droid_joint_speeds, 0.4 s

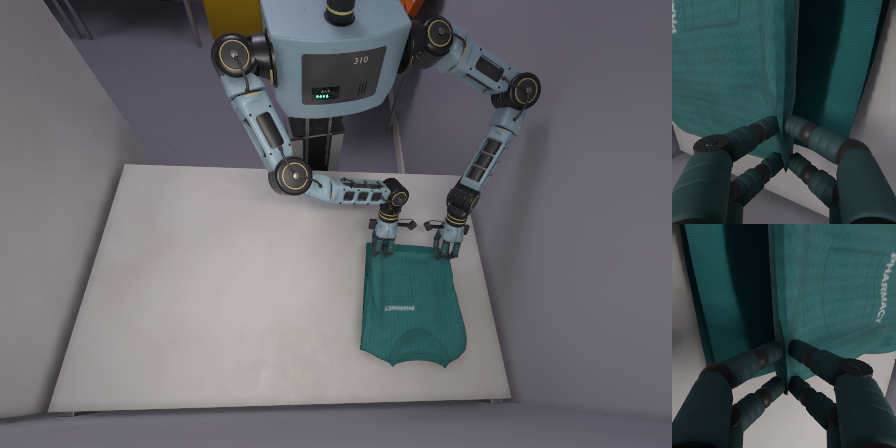R joints 55 -9 -102 68 31 -81 109, 430 91 86, 45 -13 -88, 85 -25 47, 1, tips 18 -7 130, 19 10 131, -19 10 132, -19 -6 130. L joints 61 64 -102 100 -137 33 -134, 488 288 86, 45 -13 -88, -85 25 -47, 0, tips 20 7 129, 19 -10 130, -19 -6 130, -19 10 130. Torso joints 853. Base. Camera 730 -230 1056, -40 19 -90, 26 96 9

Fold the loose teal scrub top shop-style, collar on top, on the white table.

[-0.04, -0.01, 0.03, -0.04, 0.06, 0.02, -0.03, 1.00, 0.000, 0.000, 0.000, 0.000, 0.000, 0.000, 0.000, 0.000, 0.000, 0.000, 0.000, 0.000, 0.02, -0.03, -0.05, -0.04, 0.14, 0.02, -0.12, 1.00, 0.000, 0.000, 0.000, 0.000, 0.000, 0.000, 0.000, 0.000, 0.000, 0.000, 0.000, 0.000, 0.000, 0.000, 0.000, 0.000]
